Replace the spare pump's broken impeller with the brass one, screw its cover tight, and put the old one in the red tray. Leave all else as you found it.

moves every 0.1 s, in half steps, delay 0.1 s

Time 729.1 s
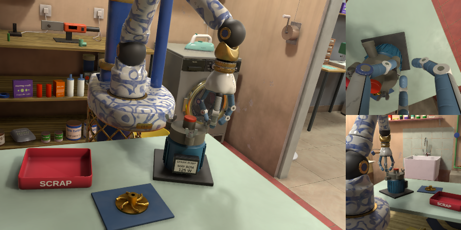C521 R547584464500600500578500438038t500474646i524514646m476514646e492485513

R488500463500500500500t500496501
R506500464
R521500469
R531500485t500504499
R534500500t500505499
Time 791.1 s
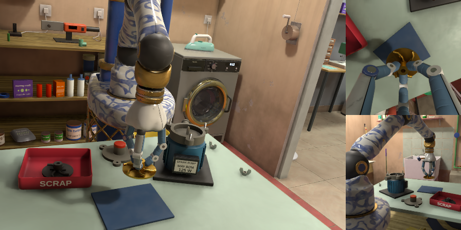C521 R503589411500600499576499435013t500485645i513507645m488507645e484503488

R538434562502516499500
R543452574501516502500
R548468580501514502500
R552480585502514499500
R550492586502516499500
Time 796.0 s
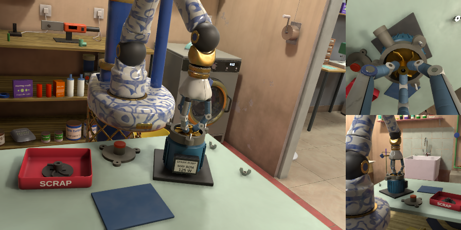C521 R531588458500600500551500414018t500482645i515509645m486509645e492483517

Rt500498500
Ri502501500m498501500
R500496500t500496500i504502501m496502501
R500474500t500490501i509505502m491505502
R491454502500496500500t500489501i510506502m490506502
R457456507500488500500t500492501m492505501
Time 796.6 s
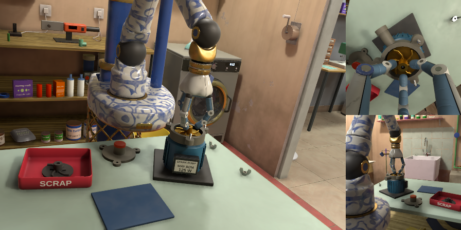C521 R530583458500600500552500415038t500472646i523513646m477513646e491482519

R422470512501480502500
R402484516501476502500i502501500
R397498517501474502500t500499500
R397510517501474502500
R399520516501474502500
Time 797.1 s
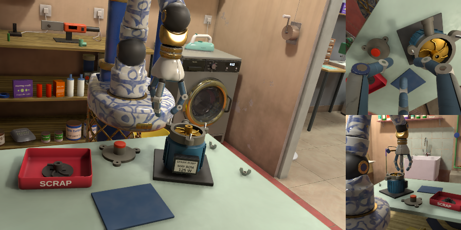C521 R505580462500600499570499429047t500468647i527516647m473516647e481477529

R405536516501474502500
R413552514501474502500
R432572509501474502500
R454582507501476502500
R474576503500480500500
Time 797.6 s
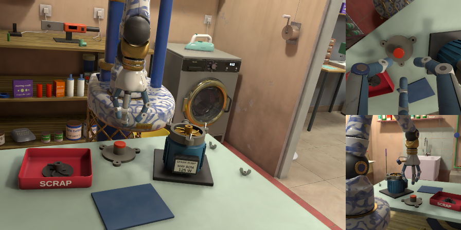C521 R484596465500600500585500448047t500468647i527516647m473516647e477478525

R488560502498484501500
R496532501
R500508500500498500500
hold
hold
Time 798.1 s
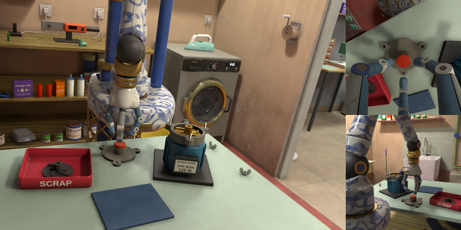C521 R482604466500600500589500454047t500468647i527516647m473516647e477480519

R500516500
R500534500
R502538499
R502534499
R500528500
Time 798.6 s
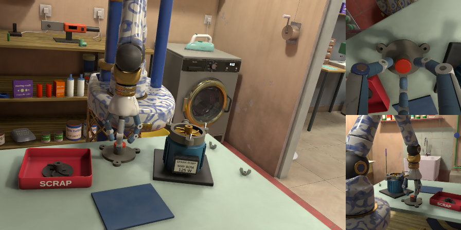C521 R482612465500600500589500454047t500468647i527516647m473516647e477483513

R500520500
R500510500
hold
hold
Rt500503500i498499500m503498500
Rt500508500i493496500m507495500
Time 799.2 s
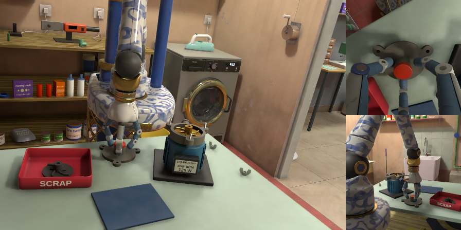C521 R482615466500600500589500454046t500469647i527516647m473516647e477484511

Rt500512500i490494500m510494500
Rt500503499i496498499m504498499
R500500500t500506497i492495496m508496496
Rt500511494i486491492m514492492
Rt500514494i483490491m516490491
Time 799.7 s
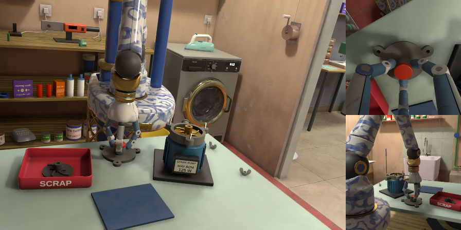C521 R482615466500600500589500454031t500476646i520512646m481512645e477484511

hold
hold
Ri485490492
hold
R500492500
R500486500
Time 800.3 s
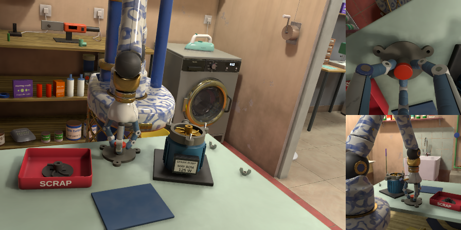C521 R482615466500600500589500454030t500476646i520512646m481511645e477484511

R500478500
R500470500
R500456500
R501442502
R506422501
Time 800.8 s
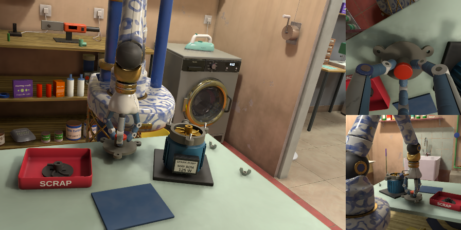C521 R482605466500600500589500454030t500476646i520512646m481511645e477480519

R510406500i485489492
R519398498
R529398494500502500500
R546406490
R564420486
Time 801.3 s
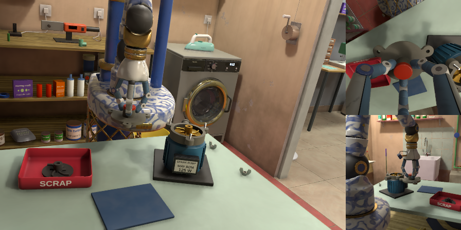C521 R490579464500600500588500453030t500476646i520512646m481511645e477475534

R583448484i485489492m514491493
R596472481500502500500
R603488480
R603496480
R593500483
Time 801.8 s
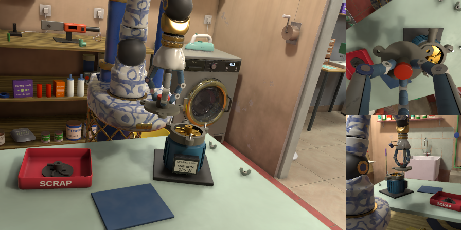C521 R516572459499600500588501452030t500476646i520511646m481511645e483478527

R583500484499500498500
R562498488
R542496491
R520496496
Rm513490493
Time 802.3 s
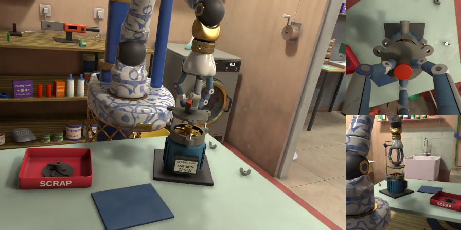C521 R531572456500600500588500452030t500476646i520511646m481511645e489481520

hold
hold
R499516506500502500500
R500534510500504500500
R502530509
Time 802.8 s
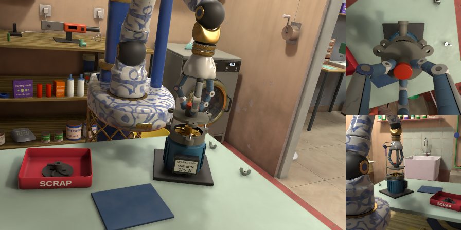C521 R531576457500600500587500451030t500476646i520511646m481511645e489481520

R501518504
R498510501
R498508501
R500508500
R500510500
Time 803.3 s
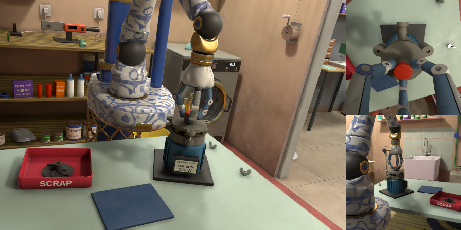C521 R531581458500600500587500451030t500476646i520511646m481510645e490482518

R500510500
R500508500i485488491
R500508500
R500506500
hold
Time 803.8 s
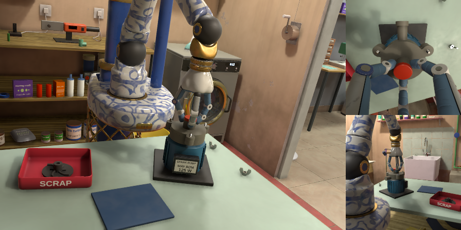C521 R531584458500600500587500451030t500475646i520511645m481510645e490482517

hold
R500504500t500507497i493494496m507495497
Rt500501500i499500500m501500500
R498502501t500499500i501500500m499500500
Rt500499500i501501500m498501500
Rt500498500i502501500m498501500
Rt500497500i502501500m498501500
Rt500497500i503501500m498501500
Rm497502500
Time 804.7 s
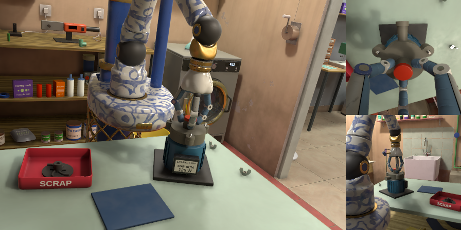C521 R531584458500600500587500451039t500471646i524513646m478512646e490482517

Ri502502500m496502500
Rt500499500i502502501m497502501
Rm498502501
R500498500
Rm499501500
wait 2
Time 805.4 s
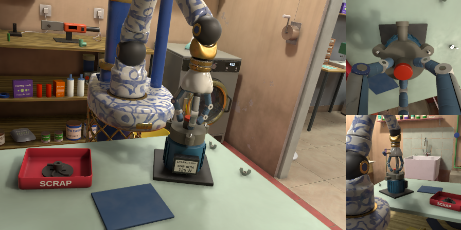C521 R531584458500600500587500451045t500469646i526515647m473515646e490482517

R500478500t500505500i496498500m504498500
R503454503500502500500t500509500
R511438517500512500500t500504500i496498500m504498500
R521438535500524500500t500504500i496498500m504497500
R536456556500530500500i496498500m504497500
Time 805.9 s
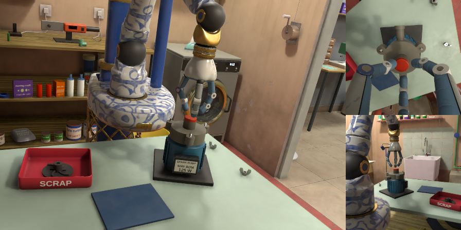C521 R533572461500600500582500443034t500476646i522513647m478513646e489480523

R549480571500532500500t500500501i499499500m500499500
R554498578500532500500t500504499i494496498m505497498
R552510579500532500500t500501500i498499500m502499500
R551522577502534499500t500505498i494497498m506497498
R550536573502534499500t500499501i501501501m500500501
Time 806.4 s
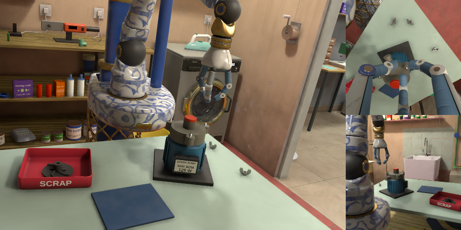C521 R547572483499600500560500420024t500480646i517510646m482510646e491477532

R545552564500532497500t500499501m499501501
R537566555500532497500t500498501
R528576544502534499500
R521584532500534500500
R515588521499532498500
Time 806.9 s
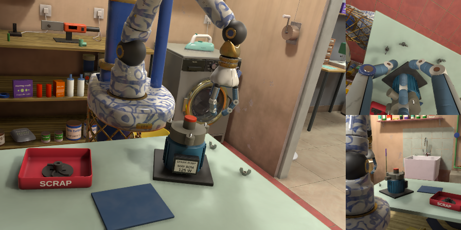C521 R557591497499600500532500405027t500479647i518511647m482511647e499480529

R510586512500530497500
R505572506500524497500
R500554503499518498500
R498528501499510498500
R500508500
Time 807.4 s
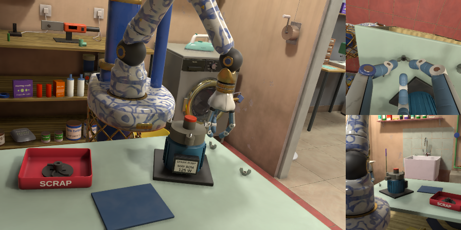C521 R558608499500600500512500401027t500478647i518511647m482511647e508486524

hold
hold
R503518500
R503540500
R503542500
R500532500
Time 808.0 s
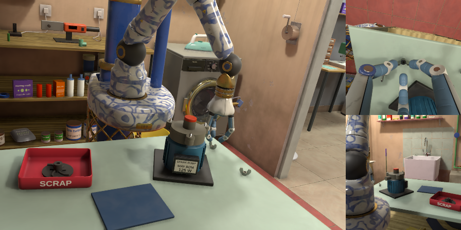C521 R558614499500600500512500401027t500478647i518511647m482511647e512489522

R500524500
R500518500
R500510500
hold
hold
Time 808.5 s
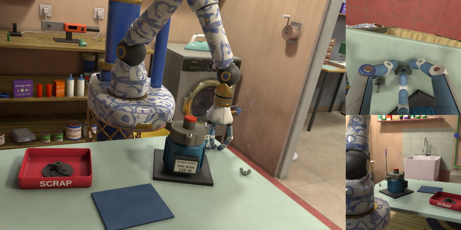C521 R558619499500600499512499401027t500479647i518511647m482511647e515491520

Rt500505500i496497500m504498500
hold
Rt500505500i496497500m504497500
Rt500505500i495497500m504497500
Rt500505500i495498500m504497500
Rt500501499i498499499m502499499
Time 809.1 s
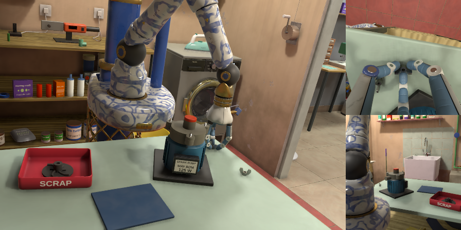C521 R558619499500600499512499401015t500485647i513507647m486508647e515490520

Rt500503498i495497497m506497497
Rt500506496i492496494m510494494
Rt500507497i491496495m511494494
hold
R500496500t500506497
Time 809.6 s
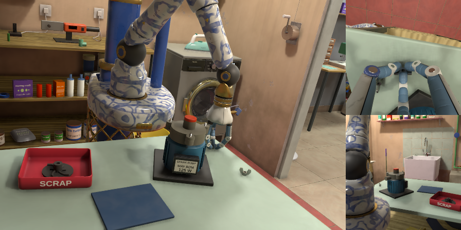C521 R558619499500600499512499401010t500487645i511505645m487507646e515491520

R500490500m510494494
R500480500500496500500
R500472500500490500500
R499464498501476502500
R497450497501454502500
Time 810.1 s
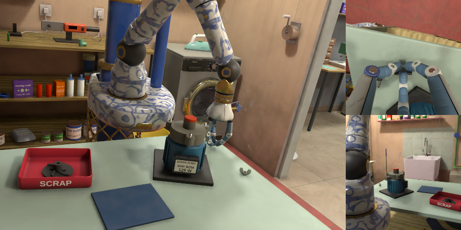C521 R558614499500600499518500402010t500488645i511505645m488507646e511488522

R495434494501432502500
R493418488501414502500
R489414478501406502500i492498496m510493494
R485416469501404502500
R479422455501402502500
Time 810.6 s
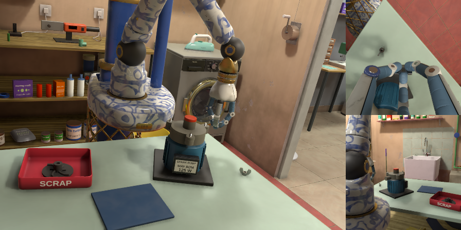C521 R557594495500600500580500440010t500487645i511505645m487507646e497481525

R473434442500402503500
R468452430500400503500
R465470423501402502500e474508465
R465484423501410502500i492499497
R468494433500422503500
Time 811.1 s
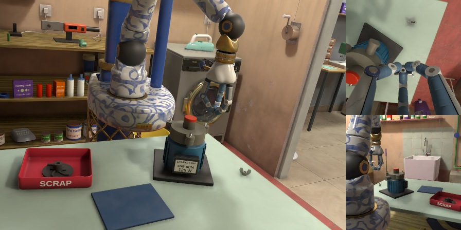C521 R548580477500600500596500529010t500487645i511505645m487507646e488481519

R476500449500440503500
R482502463500456500500
R488500476500472500500
R495500491
hold
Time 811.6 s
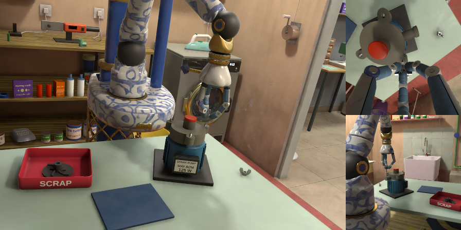C521 R543580466500600501574500567010t500488645i511506645m487507646e486484514

hold
hold
R500508503
R498518504
R497516503
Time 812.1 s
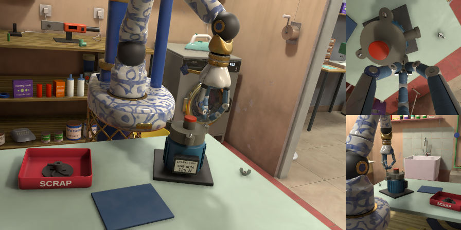C521 R543582466500600500574500567010t500488645i511506645m487507646e487484513

R498510501
R500506500
R500506500
R500506500
R500506500
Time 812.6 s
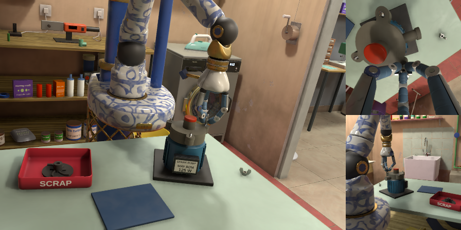C521 R543584466500600500574500567010t500488645i511506645m487507646e487484512

R500506500
R500506500500506500500
R501504502499544498500i493499497m512493493
R501502502499586498500
R503500503499604498500
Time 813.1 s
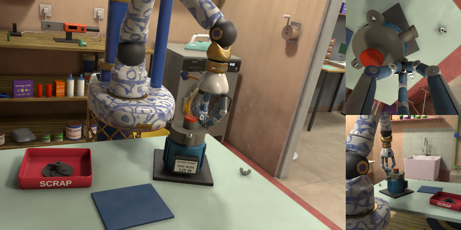C521 R543585466500600500592500539010t500487645i511505645m488506645e488484513

R503500503499608498500i492500497m511494494
R503500503500608500500
R503500503500600500500
R503500503500562500500
R503500503500522500500
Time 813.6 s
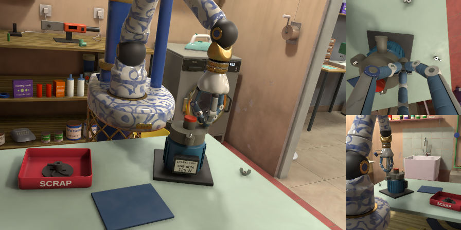C521 R543585467500600500588500453010t500487645i511505645m487506646e492483517

hold
hold
R502500499t500504498i495501498m509496495
R502498496t500501500i498500500m503498499
Rt500499500i501500500m499500500
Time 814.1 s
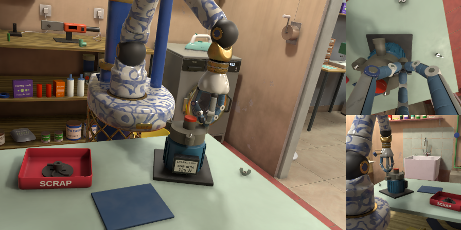C521 R543585466499600500587501451011t500487646i511505645m487506646e492483516

R504496499i501501500m498501500
R513496503t500499500i501502500
R521496506t500499499i502503500m498502500
R531496506t500496499i506504500m495503500
R537498501t500489499i510507501m491506501
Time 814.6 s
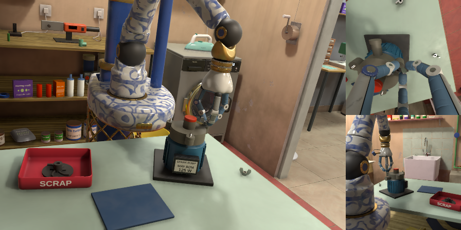C521 R548584467499600500588500452019t500482646i514507645m484508646e494484516

R535500492t500489500i509507501
R530500483t500493501i507505501m495504501
R518500475
R507500468
R493500467t500502500
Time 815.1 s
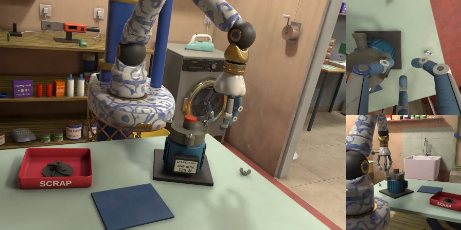C521 R555584462499600500588501452040t500470647i524514647m476513647e498488511

R479500471
R468498483t500502500
R462500498
R467502514
R476502528t500496501
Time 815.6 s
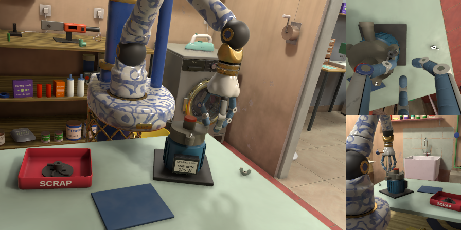C521 R548584459500600500588500452037t500476646i524514647m476513647e495487511

R490500535t500495501
R505500537t500494501
R521502532t500495501
R532500520502500499500
R535500505
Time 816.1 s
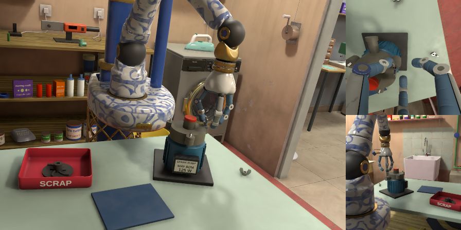C521 R550584467500600500588500452043t500467648i524514647m476513647e495485515

R532500489t500503499
R522500474t500505499
R509500467t500506499
R493500467t500507499
R479500471t500506499
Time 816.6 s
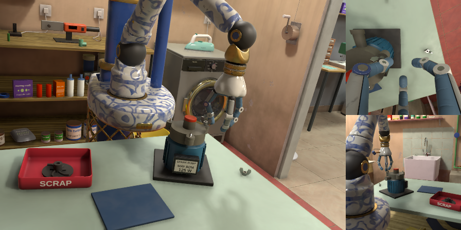C521 R554584461500600501588500452040t500471647i524514647m476513647e498488510

R468500483
R463500499t500501499
R466500515t500498500
R476502528t500496501
R490502535t500494502
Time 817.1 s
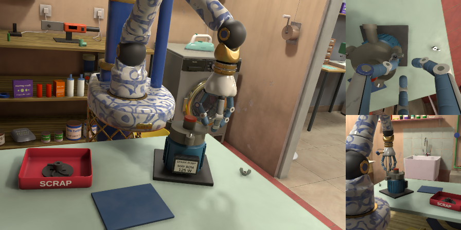C521 R546584461500600500588500452036t500478645i524514647m476513647e494486513

R506500536t500493502
R522502533t500492502
R533502522
R537502504500500500500
R531500487t500502500
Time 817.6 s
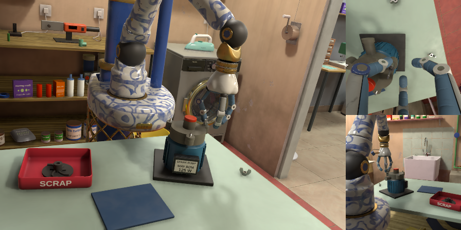C521 R552585466500600500588500452043t500466648i524514647m476513647e496486514

R521500475t500505499
R509500467t500506499
R493500467t500507498
R479500471t500506499
R466500484t500504499
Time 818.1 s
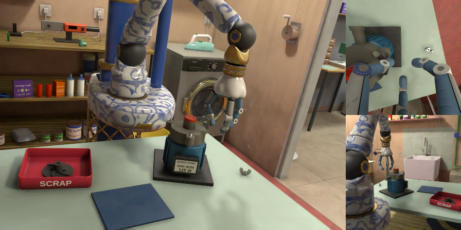C521 R553585459500600500588500452039t500473646i524514647m476513647e498489509

R463500499
R466500515
R475502526t500496501
R490502535t500494502
R505500537t500493502
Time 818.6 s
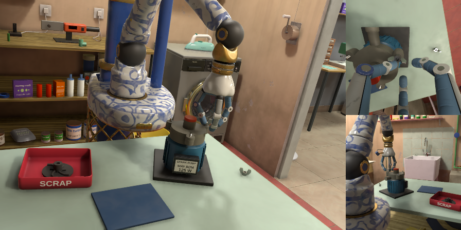C521 R546585462500600499588500452036t500477645i524514647m476513647e494485514

R522502533t500493502
R535502520t500496501
R535500502
R531500487t500502500
R521500475t500505499
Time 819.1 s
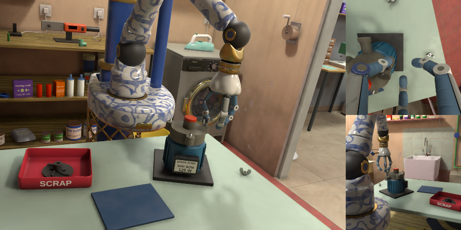C521 R553585465500600500588500452043t500466648i524514647m476513647e497486513

R509500467t500506499
R492500468t500507499
R477500472t500506499
R466498484t500503499
R463500499
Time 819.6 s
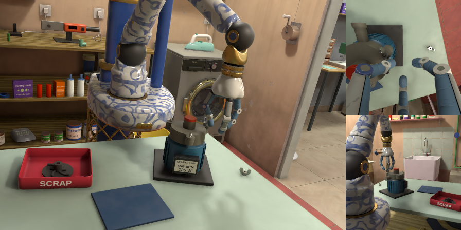C521 R551585458500600500588500452037t500476646i524514647m476513647e497488510

R469500515t500498500
R476500528t500496501
R490502535t500495501
R502500537t500493502
R502502527
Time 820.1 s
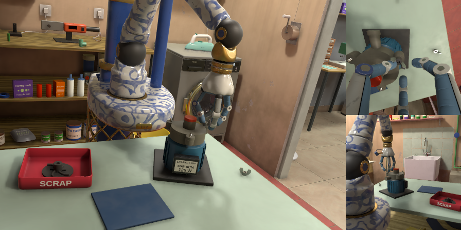C521 R546585464500600500588500452039t500473646i524514647m476513647e494484515

R494502515t500496501
R488502505
R486504501t500501500
R490502500t500502500
hold
